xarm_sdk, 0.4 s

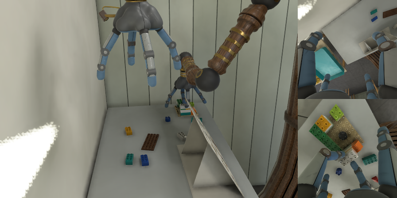R 310 -616 78, 0 0 -100, 15 99 0, 32, tips 0 -24 177, 124 0 174, 1 27 177, -116 0 177. L 773 152 551, 0 0 -100, 0 -100 0, 195, tips 0 110 179, 110 0 179, 0 -110 179, -110 0 179. Camera 964 912 769, -25 -90 -37, -96 28 -5
right.set_servo_cartesian([309.6, -616.3, 77.8, -179.8, 0.1, 171.2])
right.set_gripper_position(138)
right.move_thumb(0.0, -24.0, 177.4)
right.move_index(124.1, 0.0, 174.1)
right.move_middle(0.6, 27.3, 177.1)
right.move_ring(-115.5, 0.0, 177.0)
left.set_servo_cartesian([773.0, 151.9, 551.3, -179.9, 0.1, 0.0])
left.set_gripper_position(850)
left.move_thumb(0.0, 109.7, 178.8)
left.move_index(109.8, 0.0, 178.8)
left.move_middle(0.0, -109.7, 178.9)
left.move_ring(-109.8, 0.0, 178.8)

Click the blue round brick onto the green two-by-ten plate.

right.set_servo_cartesian([312.1, -614.7, 102.1, -179.8, 0.1, 171.2])
right.set_gripper_position(198)
right.move_thumb(0.0, -32.1, 177.5)
right.move_index(142.8, 0.0, 160.4)
right.move_middle(-0.4, 32.3, 178.3)
right.move_ring(-142.9, 0.0, 160.7)
left.set_servo_cartesian([773.1, 151.9, 550.9, -180.0, 0.1, 0.0])
